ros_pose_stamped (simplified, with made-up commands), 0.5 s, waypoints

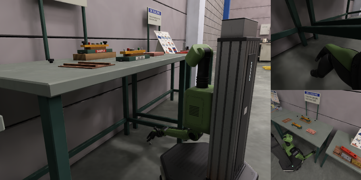R 622 -223 95, 52 44 -73, 65 -76 0, 22, tips 15 22 124, 15 73 126, 6 44 74, -10 40 66. Base. Camera -367 967 944, 67 -70 -24, -73 -69 -2
pose: {position: {x: 0.6224, y: -0.2234, z: 0.0955}, orientation: {x: -0.873, y: -0.323, z: -0.344, w: 0.125}}
gripper: {position: 0.0215}
thumb: {thumb_x: 0.0146, thumb_y: 0.0219, thumb_z: 0.1243}
index: {index_x: 0.0147, index_y: 0.0732, index_z: 0.1255}
middle: {middle_x: 0.0061, middle_y: 0.0435, middle_z: 0.0742}
ring: {ring_x: -0.0099, ring_y: 0.0399, ring_z: 0.0663}
base: {forward: 0.0000, left: 0.0000, turn_left: 0.000}

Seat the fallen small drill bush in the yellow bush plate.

pose: {position: {x: 0.6286, y: -0.2782, z: 0.0652}, orientation: {x: -0.883, y: -0.292, z: -0.349, w: 0.114}}
thumb: {thumb_x: 0.0145, thumb_y: 0.0220, thumb_z: 0.1243}
index: {index_x: 0.0149, index_y: 0.0732, index_z: 0.1262}
middle: {middle_x: 0.0061, middle_y: 0.0436, middle_z: 0.0737}
ring: {ring_x: -0.0099, ring_y: 0.0398, ring_z: 0.0664}
